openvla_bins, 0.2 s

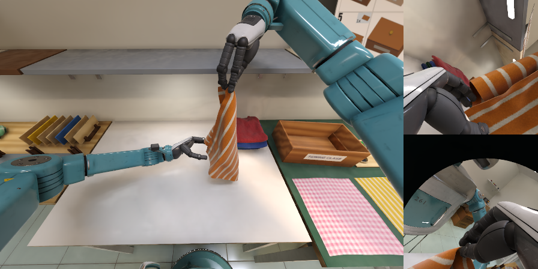R 63 -109 300, -23 86 46, -58 26 -77, 0, tips 13 40 125, 22 50 126, 4 47 123. L 20 65 518, 91 30 -29, -42 65 -64, 41, tips 15 -19 125, 21 -75 125, 4 -75 126. Base. Head 0 46. Camera 1337, 0 -70 -72

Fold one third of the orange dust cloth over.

128 128 128 128 128 128 1 128 128 128 128 128 128 128 128 128 129 128 128 128 128 128 80 128 126 128 128 130 128 128 131 128 128 128 128 128 128
